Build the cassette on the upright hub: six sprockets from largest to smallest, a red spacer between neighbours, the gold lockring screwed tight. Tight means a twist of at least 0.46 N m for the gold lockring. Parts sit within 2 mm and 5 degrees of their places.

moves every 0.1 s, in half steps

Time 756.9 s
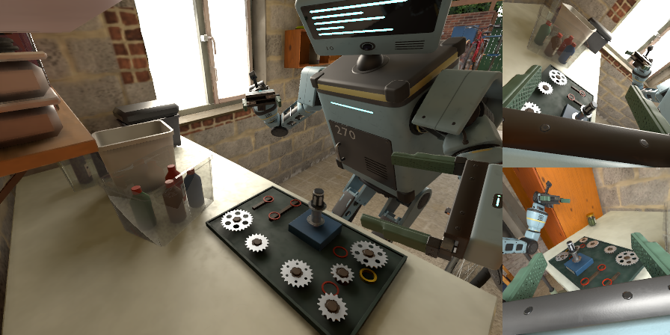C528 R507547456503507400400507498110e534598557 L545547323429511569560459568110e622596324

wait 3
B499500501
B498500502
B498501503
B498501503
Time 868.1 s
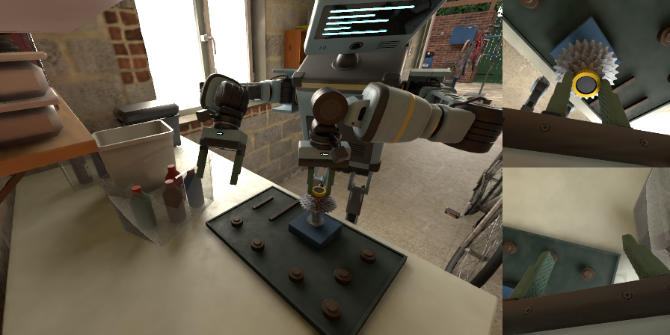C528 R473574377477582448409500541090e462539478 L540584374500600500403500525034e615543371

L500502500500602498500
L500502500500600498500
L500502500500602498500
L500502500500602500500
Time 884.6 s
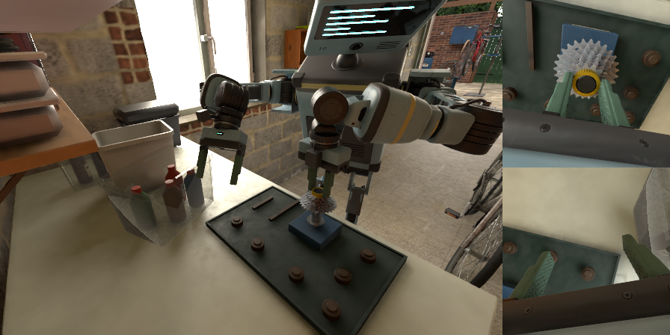C528 R473574377477582448409500541090e462539478 L540584374500600500562500422034e615544371

hold
hold
L500502500500456500515
L500502500500410500500
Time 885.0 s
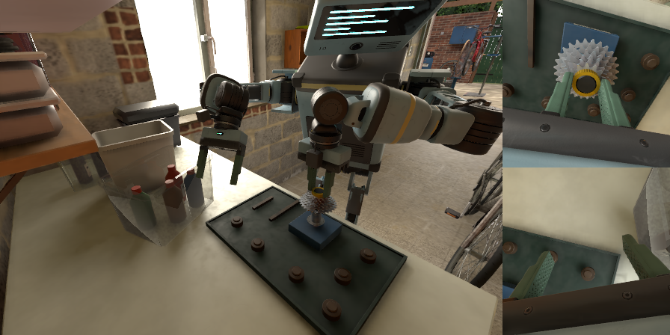C528 R473574377477582448409500541090e462539478 L540584374500600500573500431041e615544371

L500500500500394500500
L500498500500392502500e504492498
L500500500500394502500
L500498500500394500500
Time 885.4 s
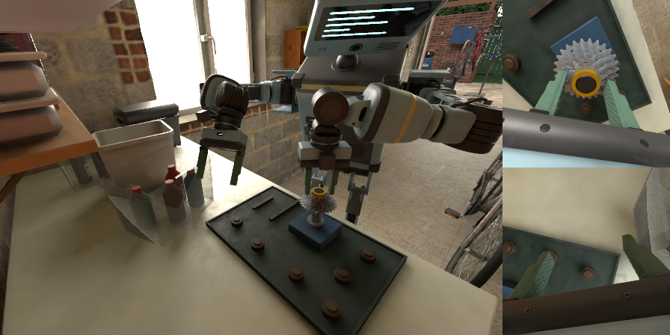C528 R473574377477582448409500541090e462539478 L540585374500600500600500496049e616543371

L500498500500394500500
L500500500500392500500
L500500500500394502500
L500500500500394502500
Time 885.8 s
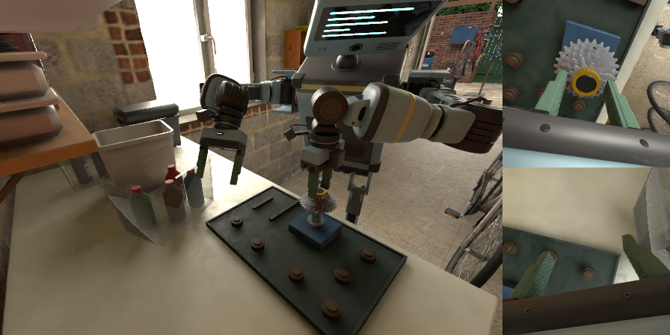C528 R473574377477582448409500541090e462539478 L540584374500600499565501576049e616543371

L500500500502392500500
L500500500502404500474
L498500500500462500500
L500500500498526500500
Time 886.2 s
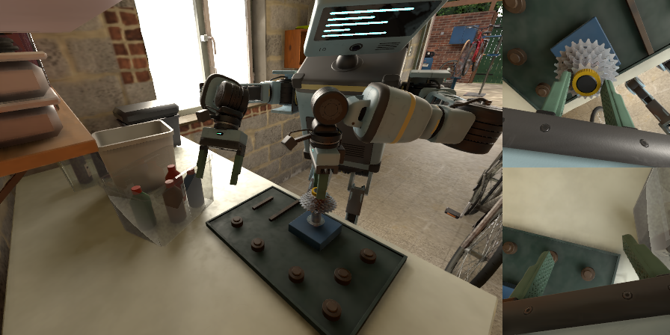C528 R473574377477582448409500541090e462539478 L540584374500600500511500599035e615543371

L500500500498554500500
L500500500500558500500
L500500500500558500500
L500500500500558500500
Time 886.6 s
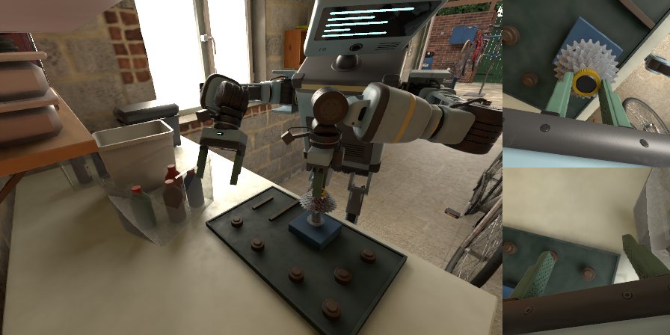C528 R473574377477582448409500541090e462539478 L540584374500600500546500589034e615543371

L500500500500558500500
L500500500500558500500
L500500500500558500500
L500500500500558500500
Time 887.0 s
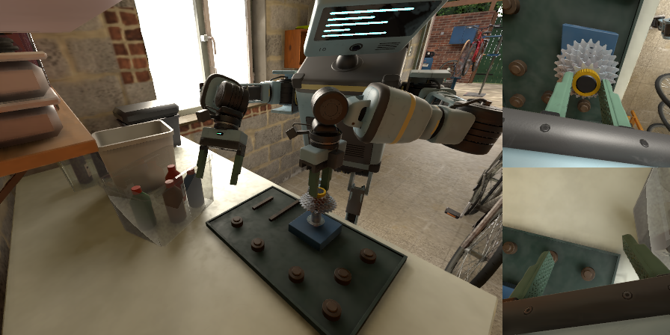C528 R473574377477582448409500541090e462539478 L540584374500600500579500561034e615544371

L500500500500558500500
L500500500498558500500
L500500500498558500500
L500500500500556500500
